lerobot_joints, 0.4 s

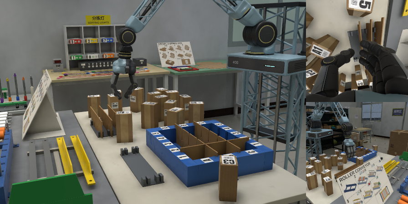R joints 24 44 2 95 -4 36 8, 741 -290 196, 8 -5 -100, 88 -47 9, 14, tips 0 -19 176, 30 17 178, 0 18 178, -30 17 178. Torso joints 586. Camera 1575 1032 548, -59 -77 -25, -79 61 -2
{"j1.pos": 24.2, "j2.pos": 44.4, "j3.pos": 2.0, "j4.pos": 94.8, "j5.pos": -3.6, "j6.pos": 35.6, "j7.pos": 8.3, "grip.pos": 9, "thumb_x.pos": 0.0, "thumb_y.pos": -19.4, "thumb_z.pos": 176.3, "index_x.pos": 30.3, "index_y.pos": 17.3, "index_z.pos": 178.3, "middle_x.pos": 0.0, "middle_y.pos": 17.5, "middle_z.pos": 178.2, "ring_x.pos": -30.3, "ring_y.pos": 17.3, "ring_z.pos": 177.6, "t1.pos": 585.6}

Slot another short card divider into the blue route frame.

{"j1.pos": 31.4, "j2.pos": 48.3, "j3.pos": 5.5, "j4.pos": 88.2, "j5.pos": -5.6, "j6.pos": 38.5, "j7.pos": -4.9, "grip.pos": 9, "thumb_x.pos": 0.0, "thumb_y.pos": -19.3, "thumb_z.pos": 176.4, "index_x.pos": 30.3, "index_y.pos": 17.4, "index_z.pos": 178.2, "middle_x.pos": 0.0, "middle_y.pos": 17.4, "middle_z.pos": 178.3, "ring_x.pos": -30.3, "ring_y.pos": 17.2, "ring_z.pos": 177.6, "t1.pos": 585.7}
